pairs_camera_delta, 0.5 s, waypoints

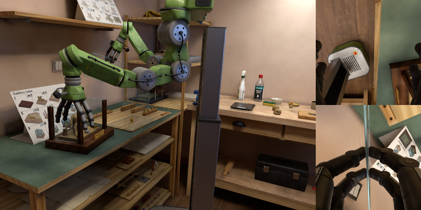R -333 -304 1750, -54 79 29, 39 54 -74, 0, tips 18 -7 146, 18 6 146, -18 6 146, -18 -7 146. L -328 67 1012, -4 97 23, -87 -14 47, 126, tips 18 74 147, 18 -74 147, -18 -74 147, -18 74 147. Base. Camera 1356, 4 -97 -23

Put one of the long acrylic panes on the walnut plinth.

R: position x=-78 y=+34 z=-177 rotation rx=+0.2 ry=-20.8 rz=-15.4 grip=+1 thumb thumb_x=+0 thumb_y=+20 thumb_z=-11 index index_x=+0 index_y=-30 index_z=-19 middle middle_x=+0 middle_y=-30 middle_z=-19 ring ring_x=+0 ring_y=+30 ring_z=-19 | L: position x=+0 y=+0 z=+0 rotation rx=+0.1 ry=+0.0 rz=+0.0 | base forward=+0 left=+0 turn_left=+0.0
